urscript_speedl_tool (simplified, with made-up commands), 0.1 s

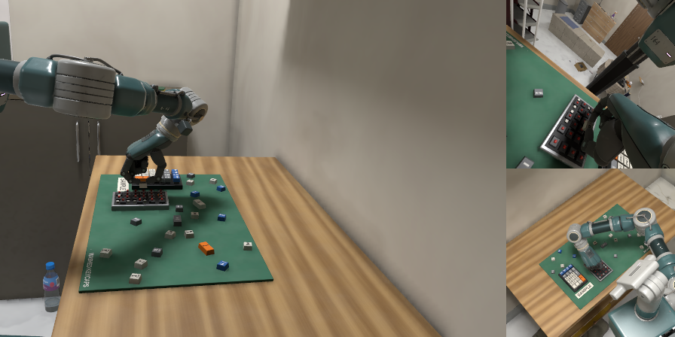R -234 413 1040, -1 100 2, -97 0 -25, 4, tips 18 33 106, 19 60 108, 6 44 65, -11 42 58, -22 41 53. Base. Camera 463, 3 32 95, 100 -9 0

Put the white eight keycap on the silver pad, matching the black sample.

speedl(in_tool([0.002, -0.003, 0.015, 0.00, 0.00, 0.00]), a=5)
rq_move(255)
set_thumb([0.000, 0.000, 0.000])
set_index([0.000, 0.000, 0.000])
set_middle([0.000, 0.000, 0.000])
set_ring([0.000, 0.000, 0.000])
set_little([0.000, 0.000, 0.000])
set_base([0.000, 0.000, 0.00])
